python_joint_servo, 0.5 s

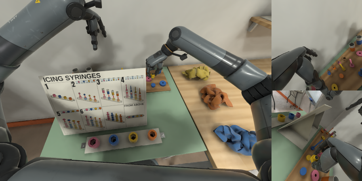R joints 64 51 -50 94 108 -77 -50, 565 -69 134, 1 0 -100, -20 98 -1, 8, tips 15 28 123, 25 61 125, 6 44 64, -13 42 57. L joints 61 67 -31 120 67 -96 56, 575 194 319, 0 0 -100, -100 0 0, 71, tips 17 13 122, 29 -105 124, 6 -44 75, -13 -41 67. Torso joints 590. Base. Camera 126 4 538, 61 3 -79, 5 -100 0
right.servo_j([1.113, 0.892, -0.875, 1.649, 1.879, -1.341, -0.881])
right.gripper.move(0.008)
right.move_thumb(0.015, 0.028, 0.123)
right.move_index(0.025, 0.061, 0.125)
right.move_middle(0.006, 0.044, 0.064)
right.move_ring(-0.013, 0.042, 0.057)
left.servo_j([1.072, 1.176, -0.545, 2.087, 1.166, -1.670, 0.981])
left.gripper.move(0.071)
left.move_thumb(0.017, 0.013, 0.122)
left.move_index(0.029, -0.105, 0.124)
left.move_middle(0.006, -0.044, 0.075)
left.move_ring(-0.013, -0.041, 0.067)
torso.move(0.590)
base.move(0.000, 0.000, 0.000)

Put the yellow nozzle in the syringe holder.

right.servo_j([0.958, 1.143, -0.761, 2.065, 2.060, -1.426, -1.007])
right.gripper.move(0.000)
right.move_thumb(0.020, 0.045, 0.119)
right.move_index(0.024, 0.045, 0.119)
right.move_middle(0.006, 0.045, 0.064)
right.move_ring(-0.013, 0.043, 0.056)
left.servo_j([1.074, 1.176, -0.545, 2.086, 1.166, -1.672, 0.981])
left.move_index(0.029, -0.105, 0.123)
left.move_middle(0.006, -0.044, 0.076)
left.move_ring(-0.013, -0.040, 0.067)
